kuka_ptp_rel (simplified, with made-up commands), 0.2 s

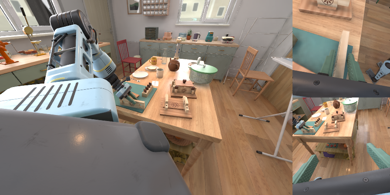R joints 75 65 -1 139 -69 66 0, 378 -185 355, 38 84 -40, 92 -40 3, 110. L joints 30 123 -74 98 -143 -55 34, 288 603 64, 58 -44 -68, -60 -80 0, 27. Torso joints 325. Base. Head 69 37. Camera 171 82 490, 28 75 -60, 94 -35 0

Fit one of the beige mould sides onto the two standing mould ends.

R: PTP_REL {A1 0.07, A2 0.00, A3 -0.05, A4 0.04, A5 -0.02, A6 -0.01, A7 0.06}
L: PTP_REL {A1 -0.04, A2 -0.52, A3 -0.04, A4 -0.20, A5 0.04, A6 0.20, A7 -0.28}
